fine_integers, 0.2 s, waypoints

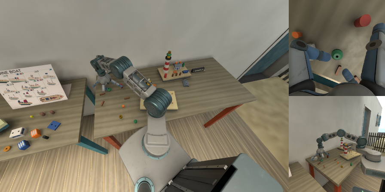R 693 39 37, 1 0 -100, -81 58 0, 48, tips 0 -33 129, 124 0 138, 0 34 128, -124 0 138. Base. Head -35 54. Camera -1 121 754, 48 -34 -81, -58 -82 0
69295,3899,3748,-14336,27889,-7,4808,0,-3323,12870,12381,0,13834,0,3386,12831,-12421,0,13784,0,0,0,-6156,9479

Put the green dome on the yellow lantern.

69242,3820,1337,-14278,27930,0,4767,0,-3384,12953,12361,0,13754,0,3395,12821,-12452,0,13756,-5,0,-3,-6154,9479
